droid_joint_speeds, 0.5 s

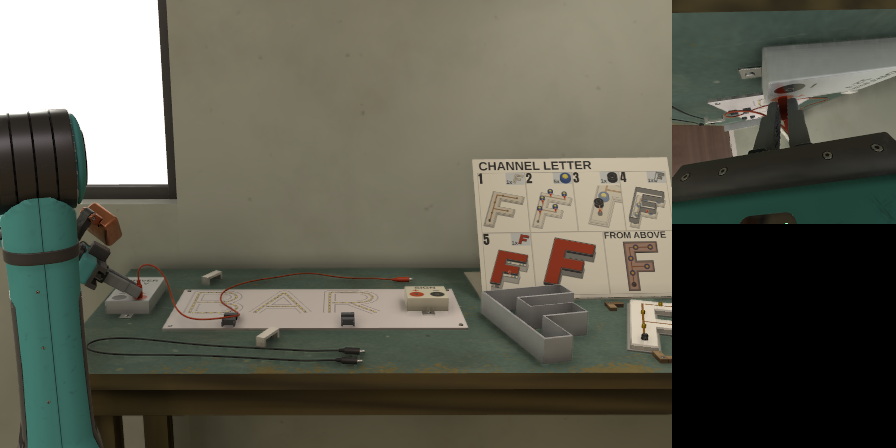R joints -22 -7 124 -56 79 116, 556 2 41, 22 -79 -57, 96 27 0, 11. Camera -915 -343 533, 97 -3 -24, -3 -100 0

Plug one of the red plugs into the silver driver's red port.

[0.00, 0.00, 0.01, 0.00, 0.00, 0.00, 0.80]
